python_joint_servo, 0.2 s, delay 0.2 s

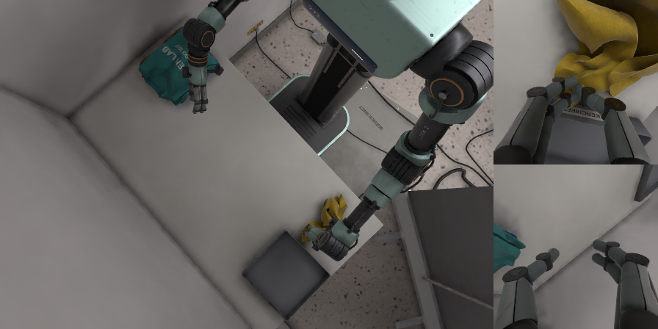R joints -20 18 115 36 -59 -64, 433 -232 207, 53 37 -76, 23 80 55, 50, tips 0 -34 145, 12 33 147, -12 33 146. L joints 8 19 60 27 -69 -92, 431 368 35, 3 -9 -100, -17 98 -9, 0, tips 0 4 144, 12 -6 147, -12 5 143. Torso joints 942. Base. Camera 528 114 1322, -7 -7 -99, -74 68 0
right.servo_j([-0.355, 0.312, 2.016, 0.635, -1.024, -1.125])
right.gripper.move(0.050)
right.move_thumb(0.000, -0.034, 0.145)
right.move_index(0.012, 0.033, 0.147)
right.move_middle(-0.012, 0.033, 0.146)
left.servo_j([0.138, 0.336, 1.054, 0.466, -1.209, -1.608])
left.gripper.move(0.000)
left.move_thumb(0.000, 0.004, 0.144)
left.move_index(0.012, -0.006, 0.147)
left.move_middle(-0.012, 0.005, 0.143)
torso.move(0.942)
base.move(0.000, 0.000, 0.000)

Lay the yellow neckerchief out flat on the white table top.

right.servo_j([-0.355, 0.311, 2.015, 0.634, -1.024, -1.126])
left.servo_j([0.123, 0.345, 1.095, 0.473, -1.233, -1.594])
left.move_thumb(0.000, -0.021, 0.127)
left.move_index(0.012, 0.018, 0.133)
left.move_middle(-0.012, 0.019, 0.134)
